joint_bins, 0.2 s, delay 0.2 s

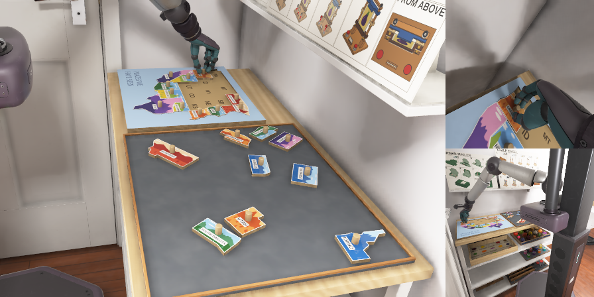R joints -40 73 -12 57 -11 14 32, 672 389 32, 3 0 -100, 95 31 3, 15, tips 15 32 124, 24 63 125, 6 62 125, -10 43 58, -22 41 53. Torso joints 720. Base. Camera 165 -880 511, 37 79 -49, 92 -39 6

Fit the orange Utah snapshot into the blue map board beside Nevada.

130 120 129 140 127 123 125 54 128 128 128 128 128 128 128 128 128 128 128 129 128 128 129 128 128 128 128
